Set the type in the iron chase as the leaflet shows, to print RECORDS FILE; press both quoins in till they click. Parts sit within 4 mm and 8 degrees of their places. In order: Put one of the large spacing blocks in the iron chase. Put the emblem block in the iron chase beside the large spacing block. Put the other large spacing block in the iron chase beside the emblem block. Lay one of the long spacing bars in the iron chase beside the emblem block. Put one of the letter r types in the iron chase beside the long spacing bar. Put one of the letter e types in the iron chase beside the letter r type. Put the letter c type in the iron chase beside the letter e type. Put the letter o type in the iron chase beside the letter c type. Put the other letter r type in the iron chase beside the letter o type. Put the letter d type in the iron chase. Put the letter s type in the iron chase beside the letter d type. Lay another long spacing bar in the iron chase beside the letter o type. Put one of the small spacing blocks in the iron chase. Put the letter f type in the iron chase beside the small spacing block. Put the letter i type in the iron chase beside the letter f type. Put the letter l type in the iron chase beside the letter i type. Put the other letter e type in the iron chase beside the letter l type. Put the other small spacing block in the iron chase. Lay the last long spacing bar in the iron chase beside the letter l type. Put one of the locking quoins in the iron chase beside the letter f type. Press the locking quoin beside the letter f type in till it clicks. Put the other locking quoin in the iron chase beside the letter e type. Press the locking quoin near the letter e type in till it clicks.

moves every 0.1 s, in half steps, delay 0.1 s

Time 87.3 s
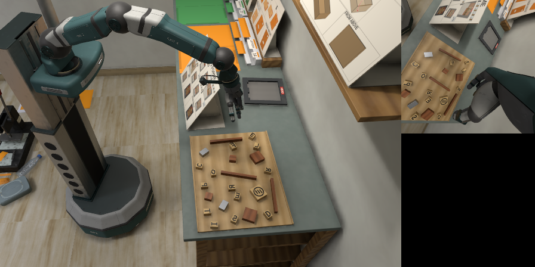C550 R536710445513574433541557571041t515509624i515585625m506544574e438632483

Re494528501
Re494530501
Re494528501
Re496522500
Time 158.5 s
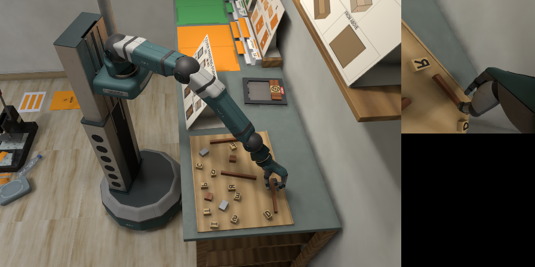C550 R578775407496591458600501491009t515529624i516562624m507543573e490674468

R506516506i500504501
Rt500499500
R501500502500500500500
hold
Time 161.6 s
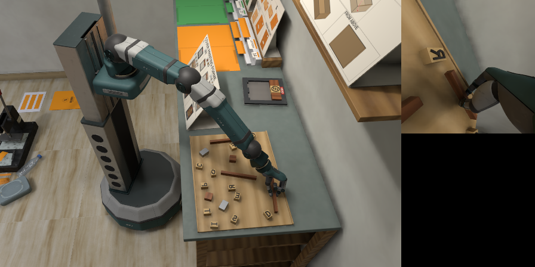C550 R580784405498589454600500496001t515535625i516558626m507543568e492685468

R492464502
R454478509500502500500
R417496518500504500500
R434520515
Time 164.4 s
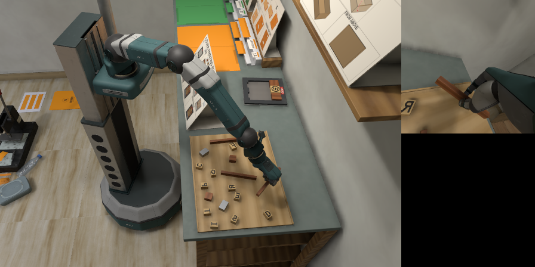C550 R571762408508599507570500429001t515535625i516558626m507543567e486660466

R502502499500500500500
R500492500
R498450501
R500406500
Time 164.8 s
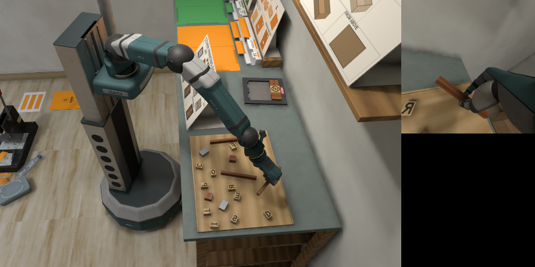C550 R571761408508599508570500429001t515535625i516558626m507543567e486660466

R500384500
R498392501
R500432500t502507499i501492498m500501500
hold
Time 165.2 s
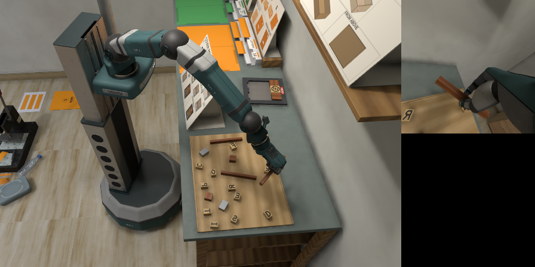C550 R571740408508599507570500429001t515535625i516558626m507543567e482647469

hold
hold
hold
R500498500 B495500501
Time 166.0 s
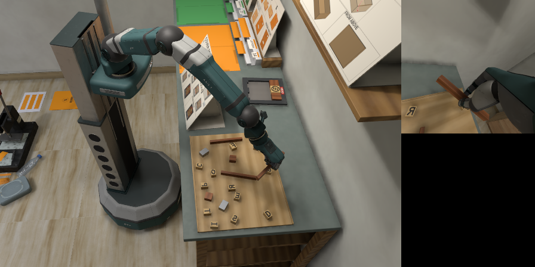C550 R566737410507599508571500429001t516535625i516557626m507544567e476646472

B448500507
B442500508
B437499510
B434499511
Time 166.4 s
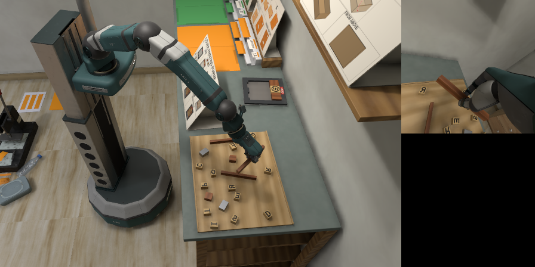C550 R547737418507599508572500431001t516535625i516557626m507544567e456646478

B431499509
B431500509
B433500510
B437499510
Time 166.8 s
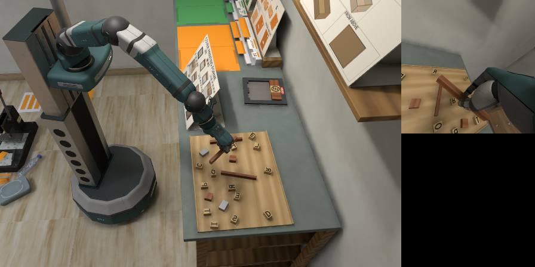C550 R522737429507599508574500433001t516535625i516557626m507544567e428646486

B442499510
B448500507
B455500505
B463500506
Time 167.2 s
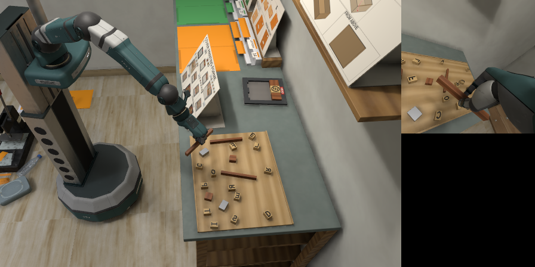C550 R499737438507599508576500435001t516535625i516557626m507544567e405645492

B473500505
B484500503
hold
B505500506
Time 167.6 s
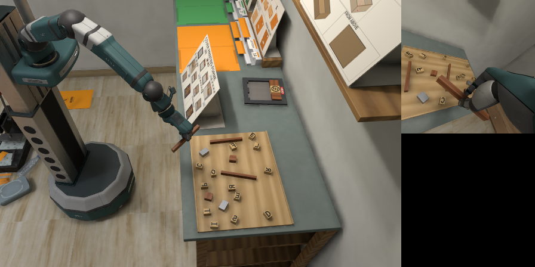C550 R488736442507599508577500436001t516535625i516557626m507544567e393645495

R503502501t500507497 B516500514
B527501525
R505502502 B537501534
B546502541
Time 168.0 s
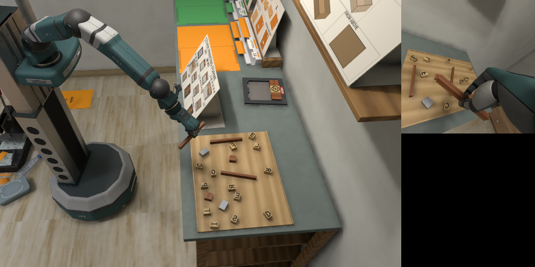C550 R497737448507599509579500439001t516535625i516557626m507544567e400645497

R503502501 B554502547
B559503553
B564503557
B567504559
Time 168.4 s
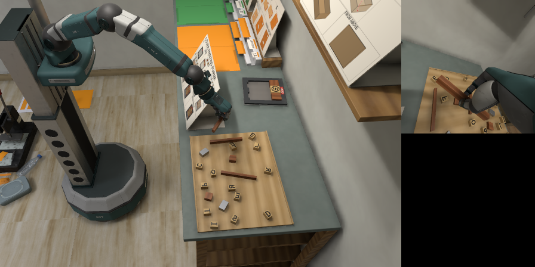C550 R531737473505599510587500450001t516535624i516557626m507544567e427646508

B568504560
R500500502 B567504559
B565503556
B561503553
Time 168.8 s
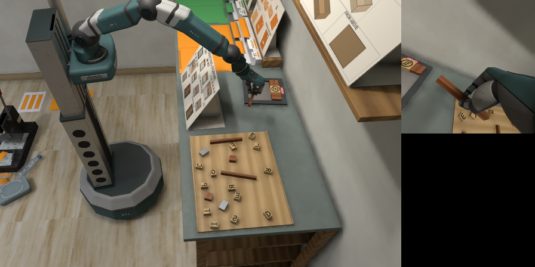C550 R568737512503599510594500467001t516535624i516557626m507544567e460646528

B556503550
B548502543
B540502534
B530501526
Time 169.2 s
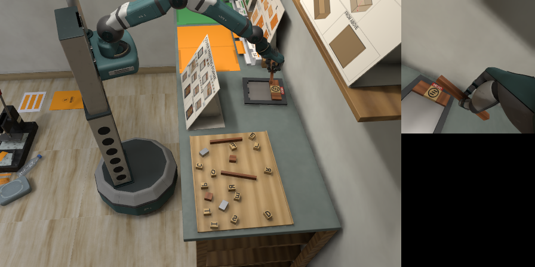C550 R593737550502599511598500482001t516535624i516557626m507544567e483646548

R498498498 B520501516
R496498496 B509501507
R496496496
hold
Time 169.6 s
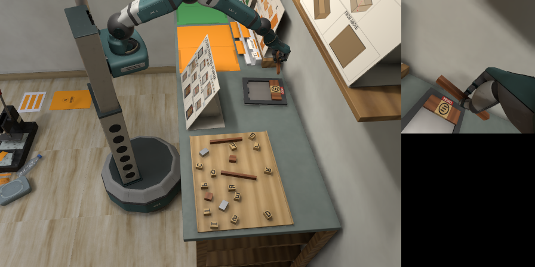C550 R601737564501599511599500487001t516535624i516557626m507544567e492646557

hold
R502502502
hold
hold
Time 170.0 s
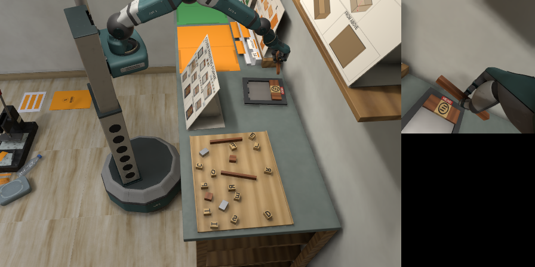C550 R601737563501599511599500487001t516535624i516557626m507544567e492645557

R490554503500498502500 B500500500
R479608506500498504500t500509498i501490497m500500499
R477632507500498504500m500500498
R477628507500496504500i502490496m500500497
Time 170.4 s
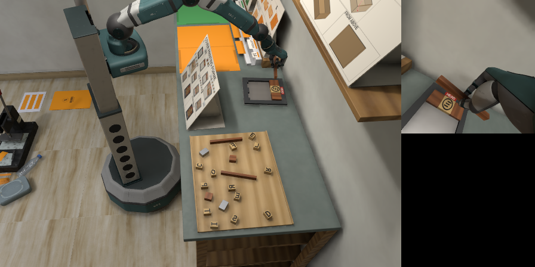C550 R598748564499599510599502488001t516535624i516557626m507544566e494650557

R477620505498496504500
R481606504
R490564503500500502500
R496522502
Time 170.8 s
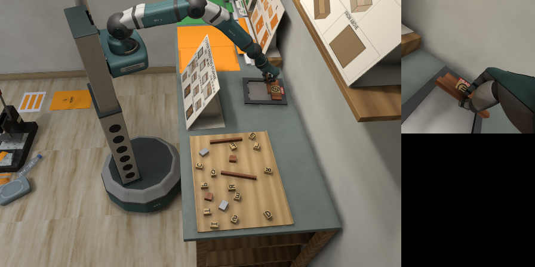C550 R594774565497600509599504490001t515534625i517556626m507544564e499664558

hold
hold
hold
hold
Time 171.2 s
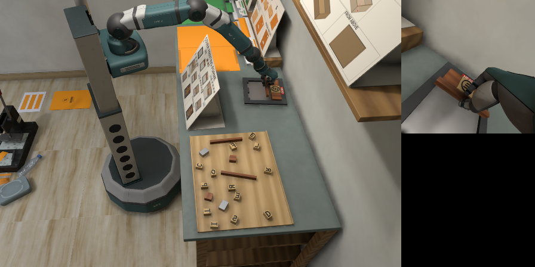C550 R593777565496599510599505490001t515534625i517556626m507544564e499666558

hold
R500498498t502510497i501491497m500501499
hold
hold
hold
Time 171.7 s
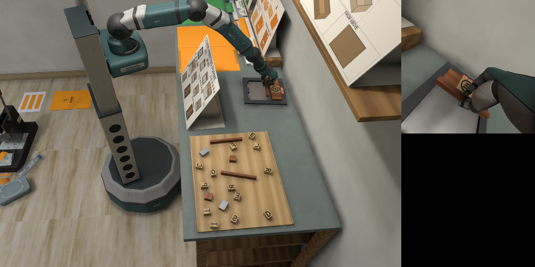C550 R593777565496599509599505490001t516534625i516556626m507545563e499666558

R500510500
R500522498500502502500
R500528498502502502500
R500524498
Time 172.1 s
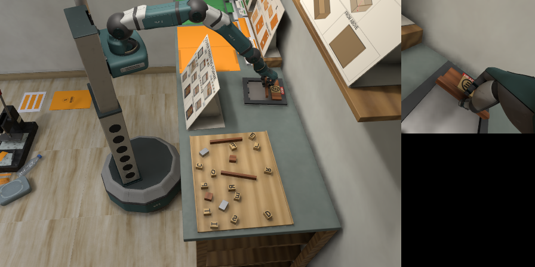C550 R593779565495599510599506489001t516534625i516557626m507545563e500668558

R499516494500502500500
R499506490
hold
R500504496
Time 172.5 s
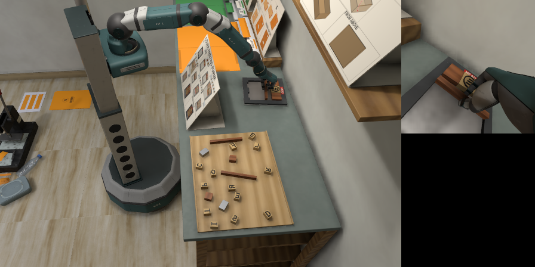C550 R593783564495599510599506488002t517534625i516556626m507545563e500671557

R500506496
R498510496
R498510498
R500508498
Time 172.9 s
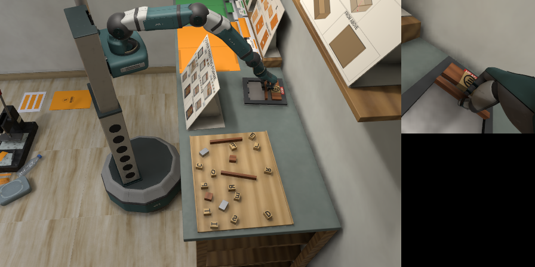C550 R593784564495599510599506488002t518534625i516556626m507545563e500672557

R500504498t498510497
hold
hold
R500500500
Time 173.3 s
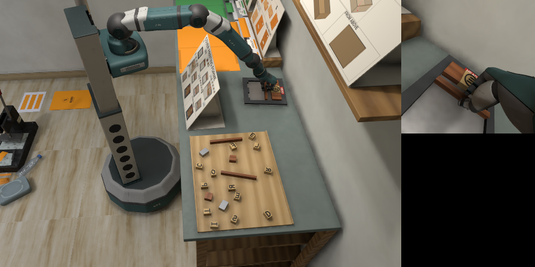C550 R593785564495599510599506488002t517534625i516556626m507545563e500673557

hold
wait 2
R500500500
hold
hold
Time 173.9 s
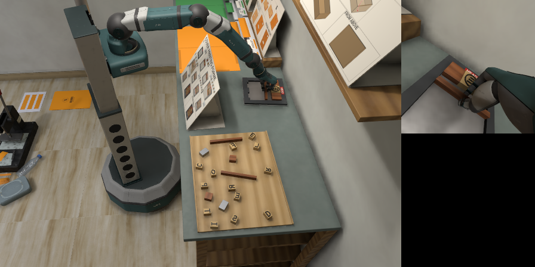C550 R593785564495599510599506488002t517534625i516557626m507545563e500673557

hold
Ri501491497
R500500498t499504499i500496499
R498500496t500499500i500501500
Rt500498500i500502500
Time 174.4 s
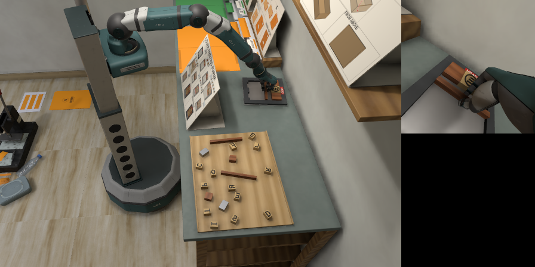C550 R593785564495599510599506488002t517534625i516557626m507545563e501673557

R498502498t500496500i500504500
Rt499495500i499507500m500499503
Rt499496499
R502500500t499500499i499508500m500499507
